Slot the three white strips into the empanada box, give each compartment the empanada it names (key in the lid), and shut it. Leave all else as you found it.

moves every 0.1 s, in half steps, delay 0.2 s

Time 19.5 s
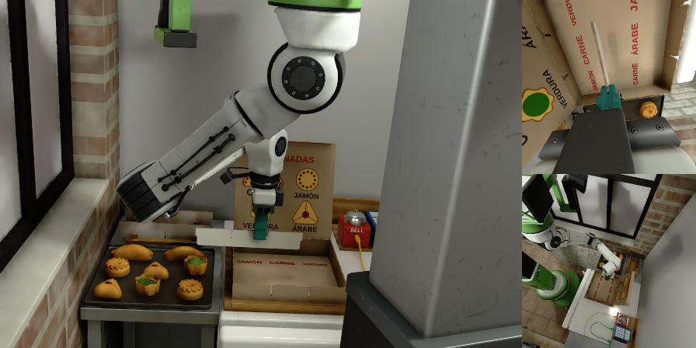C519 R513647560499600500504500400002e455598498

R568510488
R542512495
R521508498
hold
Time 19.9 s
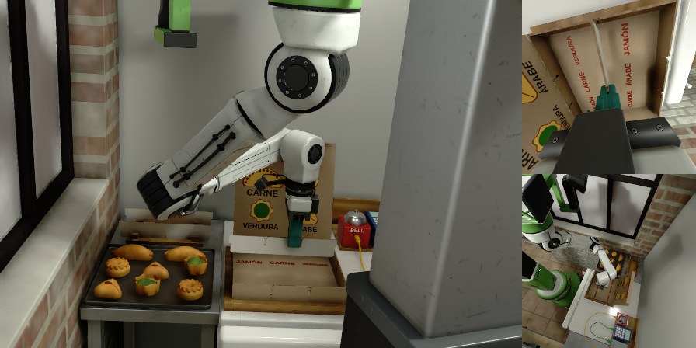C519 R530649556500600500504500400002e462600509

hold
hold
R500502500
R500506500500500498500
R500510500
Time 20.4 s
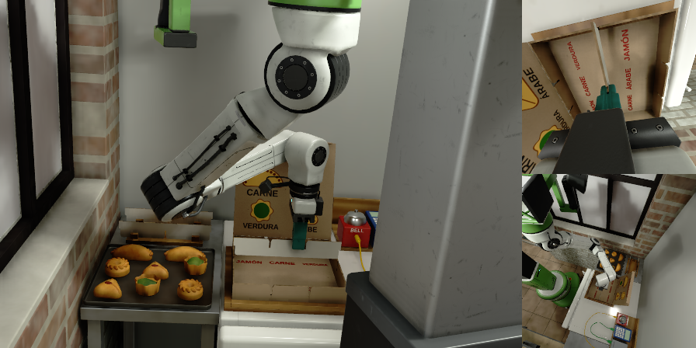C519 R532649556500600500504500400002e464601510

R500510500
R500512500
R498512500
R498510500
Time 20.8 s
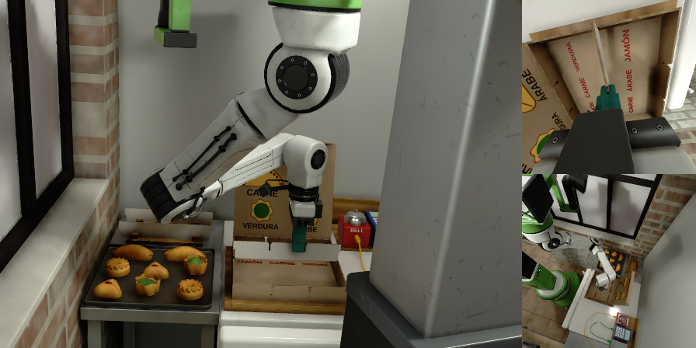C519 R532651556501600500504500400002e464601509

R500510500
R502510498
R502510498
R500510500
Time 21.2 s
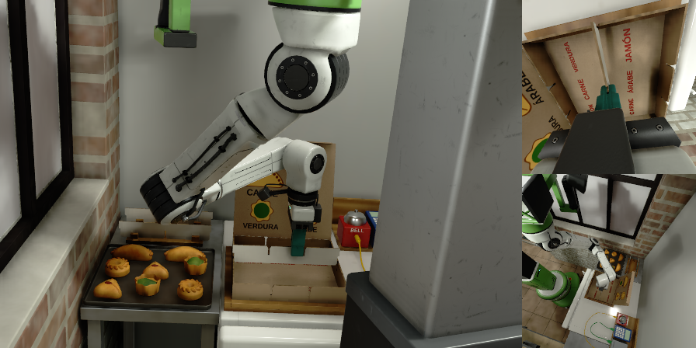C519 R532654556501600500504500400002e464602508

R500512500
R500512500
R500510500
R500510500
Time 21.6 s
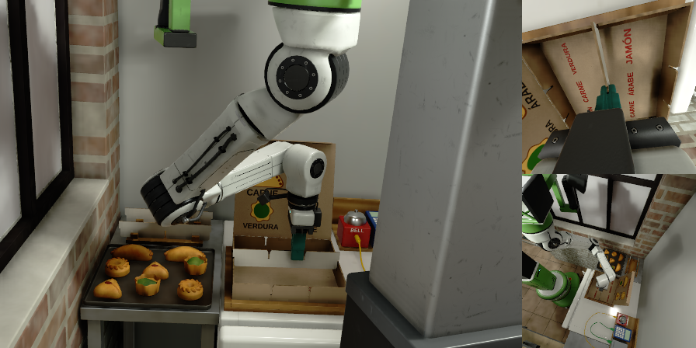C519 R532657556501600500504500400002e464602507

R500510500
R500510500
R500510500
R500512500
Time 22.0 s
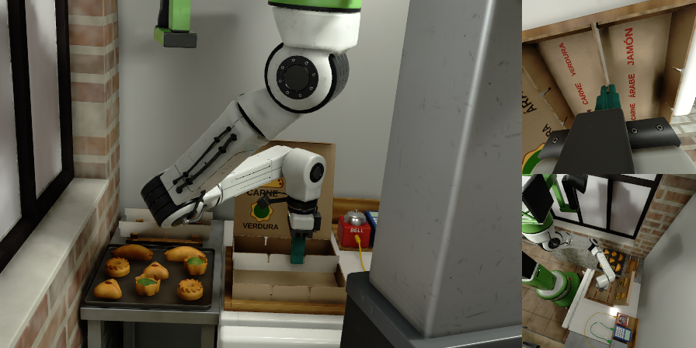C519 R532659556501600500504500400002e465603507

R500512500
R500510500
R500510500
hold
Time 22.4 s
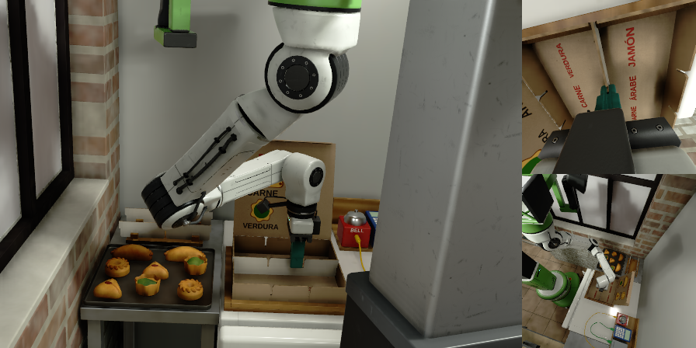C519 R532662556501600500504500400002e465603506

R500502498
hold
R500500500
R500500500500500500518
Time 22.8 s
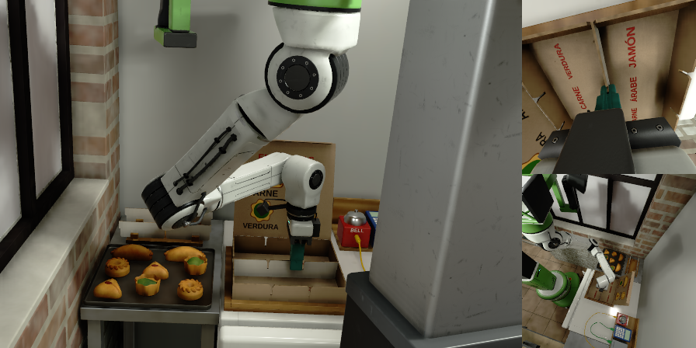C519 R532663556501600500504500400002e465604506

hold
hold
hold
hold
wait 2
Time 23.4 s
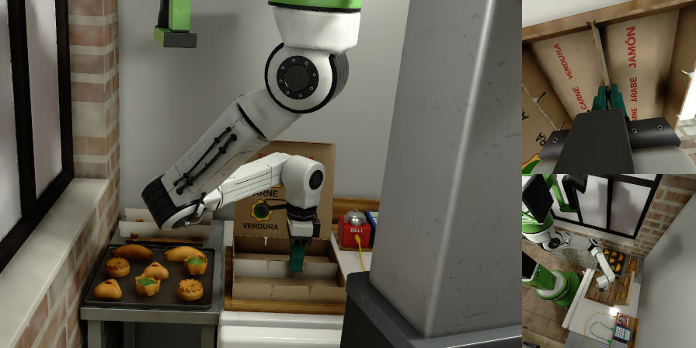C519 R532663556501600500504500400016e465604506

hold
hold
hold
hold
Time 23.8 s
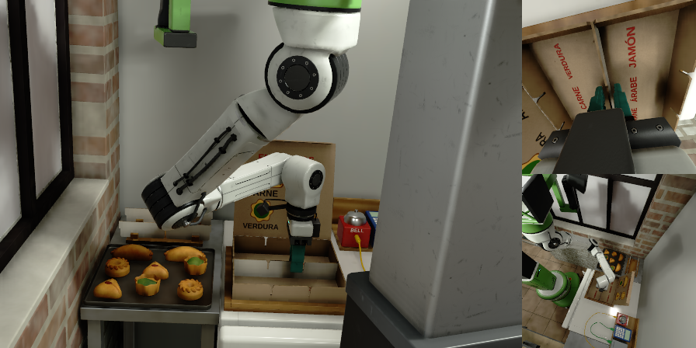C519 R532663556501600500504500400020e465604506

hold
hold
R500476500
R496452501
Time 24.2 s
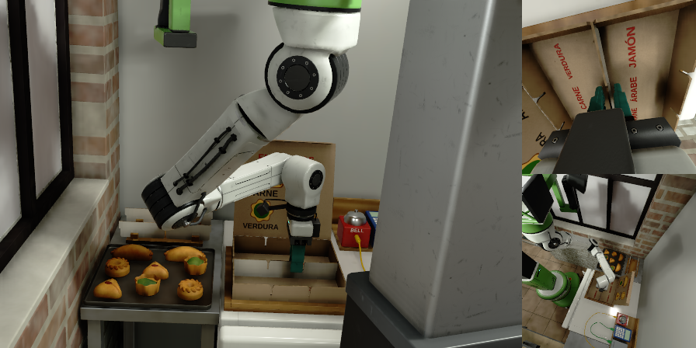C519 R532663556501600500504500400020e465604506

R478434506504500503500
R452432512507500504500
R420454522511500506500
R394480529514500509500
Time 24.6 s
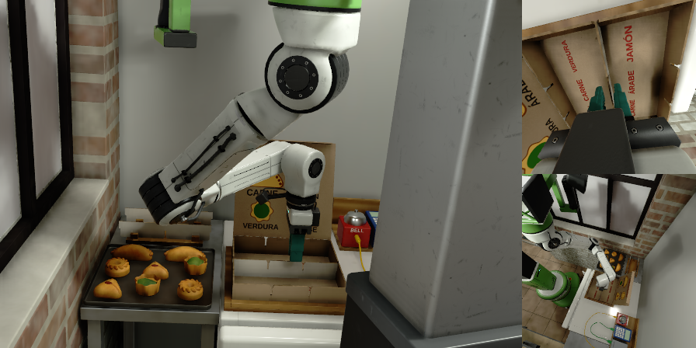C519 R530654557500600501504501400020e463601507

R383490533516500510500
R381492530518500510500
R383492531518500510500
R383492533516500510500e463468443
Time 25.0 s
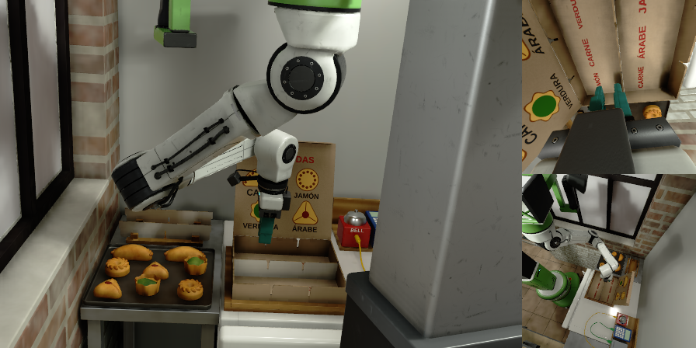C519 R509647563494599512504512401020e451592500

R382492535516500510500
R385494539513500507500
R395498552504500503500
R408504567494500499500
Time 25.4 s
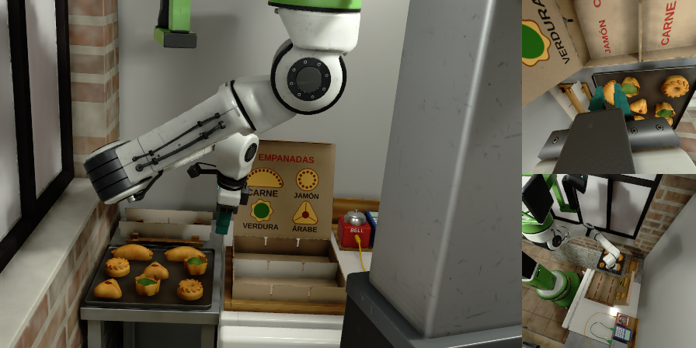C519 R483646569487596524503525403020e442584488

R428510581483500492500
R443514586474500486500
R458516583473500484500
R466516575475500484500
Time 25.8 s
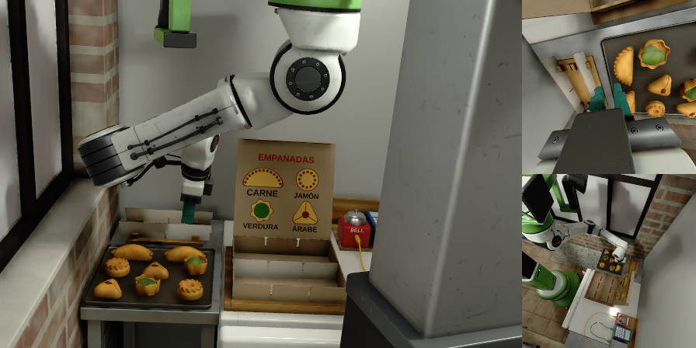C519 R463647583489597520503520402020e440579494

R479520551482500490500
R492526527491500496500
R498522508496500499500
hold
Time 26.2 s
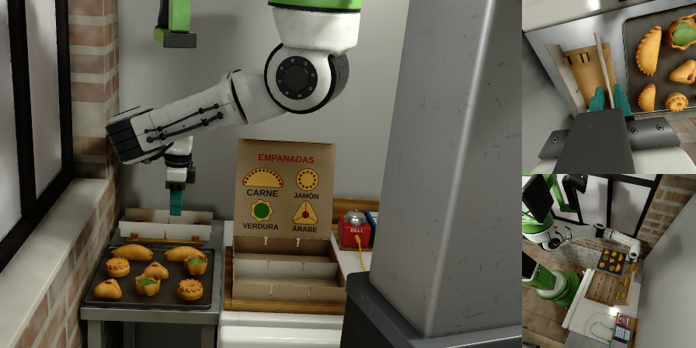C519 R455651599500600502504502400020e447575517

R500500500
hold
R500500500
R500512500
R500526500
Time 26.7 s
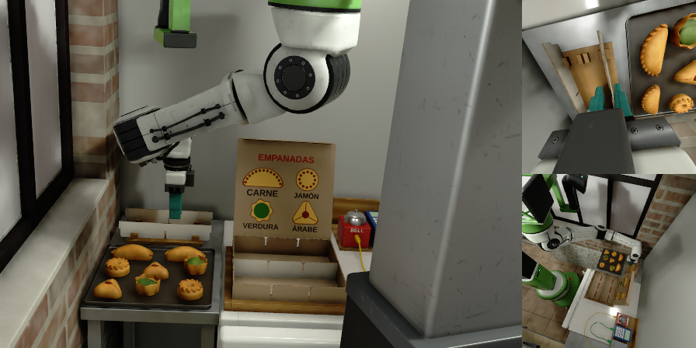C519 R455654600500600500504500400020e449576519

R500534498
R500536498
R500532500
R500524500
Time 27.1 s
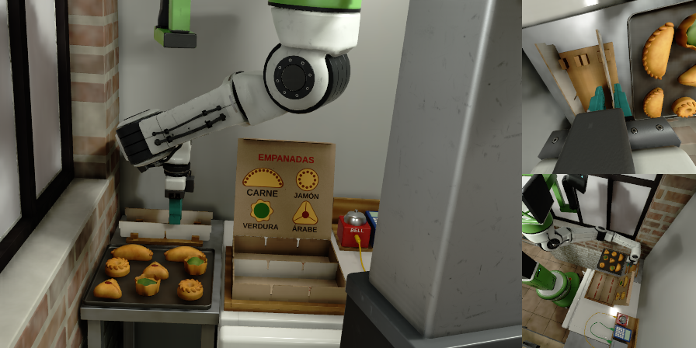C519 R455658600500600500504500400020e450578520

R500512500
R500504500
hold
R500500498500498500495
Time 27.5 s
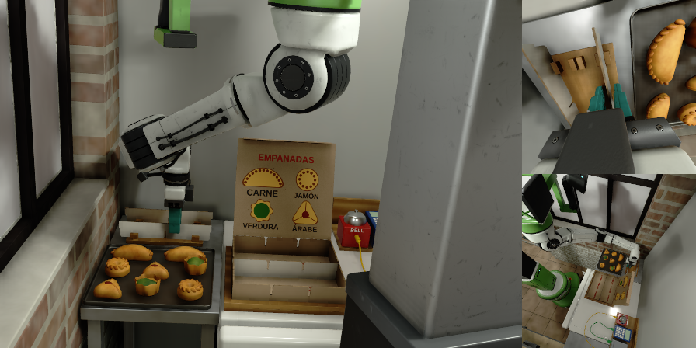C519 R455664600500600500504500400020e452581521

hold
R500498500
hold
R500498500500502500495
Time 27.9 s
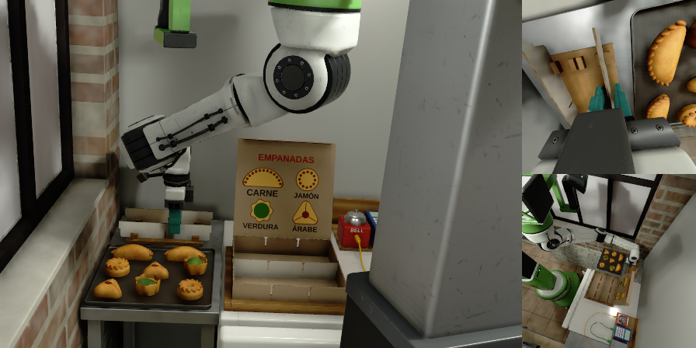C519 R455664600500600500505500400020e452581520

R500500500500500500495
R500500500500500500497
R500500500500500500497
hold
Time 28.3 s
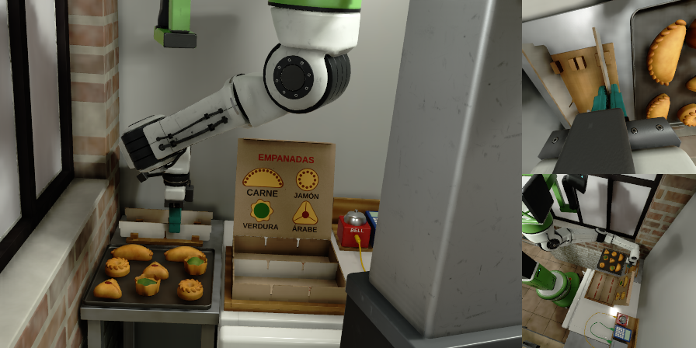C519 R455664600500600500505500400009e452581520

R500498500500500500497
hold
hold
hold
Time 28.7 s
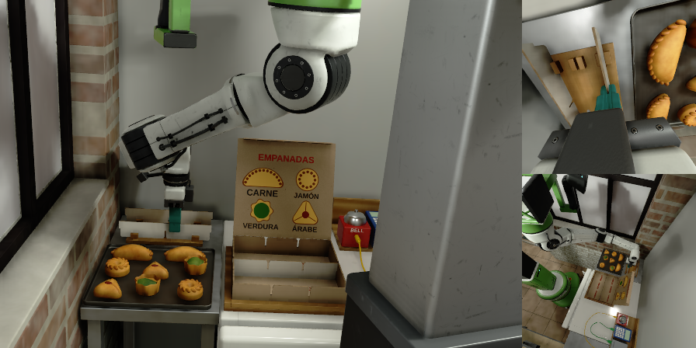C519 R455664600500600500505500400002e452581521

hold
R500476498500500500505
R500450498e479474492
R501430496500498500500e473466492
R505424487500494500500
R513444456500484500500
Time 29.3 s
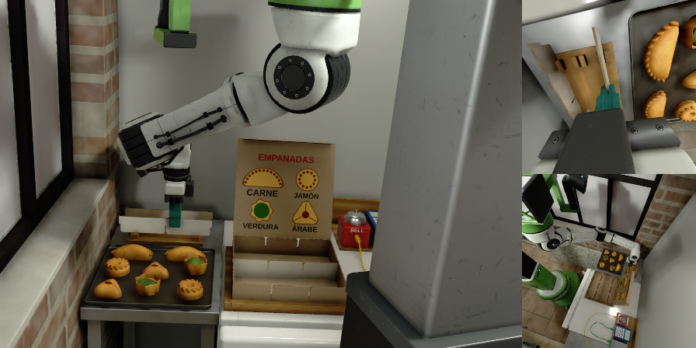C519 R454659600500600500504500400002e450578520

R524470423500472500500
R533492401498462500500e474522411
R541500392498454498500e483528405
R559504396498448498500e496538411
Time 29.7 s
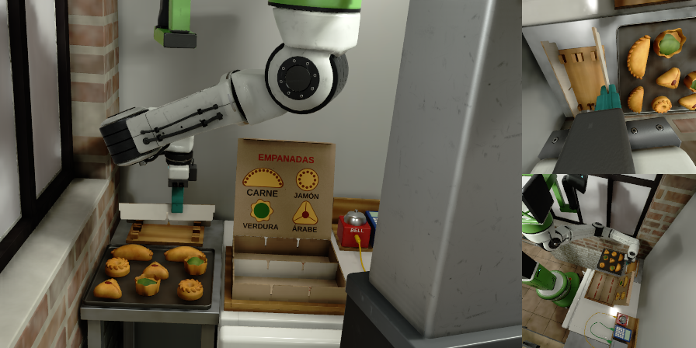C519 R457647591500600501516501401002e444576509

R577504408498444498500e511544429
R598504433498442498500
R611502456498440500500
R620502474498440500500
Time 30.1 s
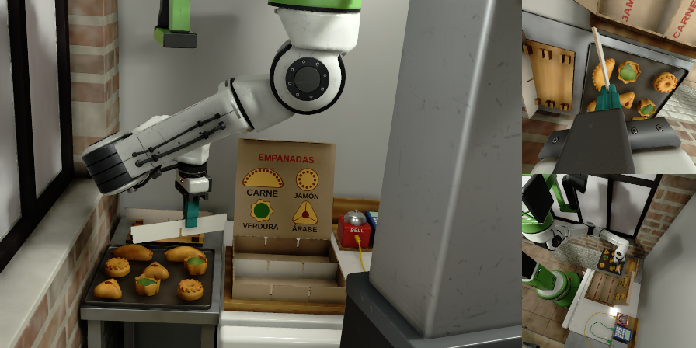C519 R469647569500600501551501414002e442583490

R621502487500442500500
R622500491500442498500e553552538
R622500491500442498500e536522554
R621500489498442498500e524498572
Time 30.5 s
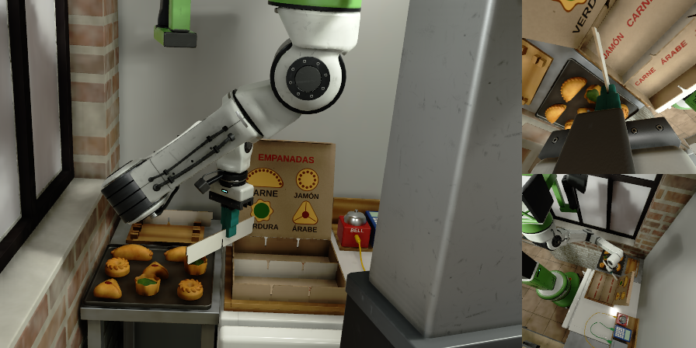C519 R494647563500600501583501445002e452596492

R619500490498444498500e529496578
R608504494500450498500e539506569
R592506499500460498500e540504564
R564508505500476498500e533502546
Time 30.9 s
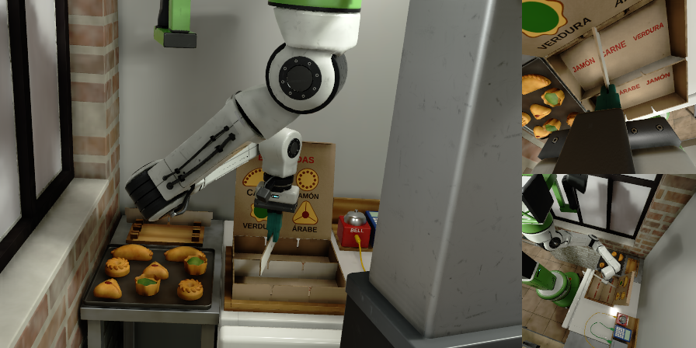C519 R520647561500600500599500484002e459598506

R539510510500490500500e525504526
R517508508e514504511
hold
hold
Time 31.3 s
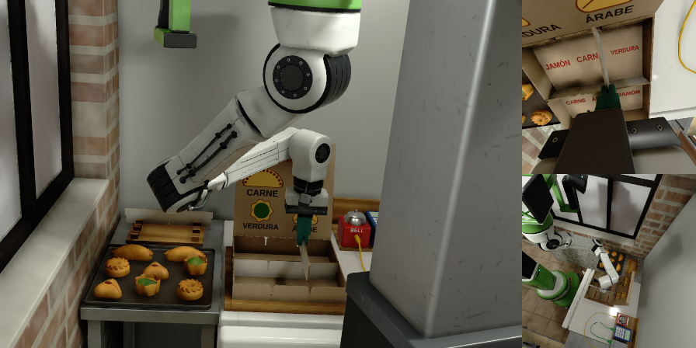C519 R535649562500600500600500504002e466599516

hold
R500500500
R500502500
R500506502500498500500
R500510502
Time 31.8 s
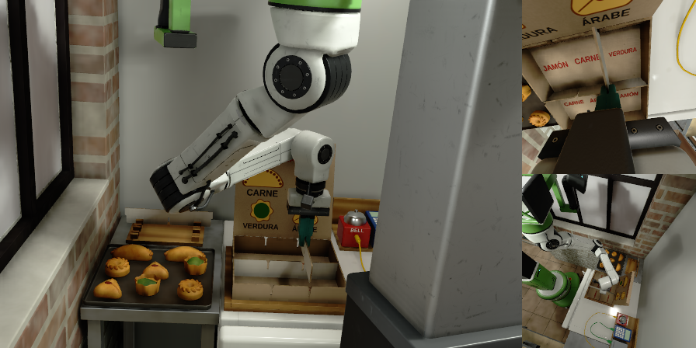C519 R536650562500600500600500504002e467600517

R500510500
R500510498
R500510498
R500512500
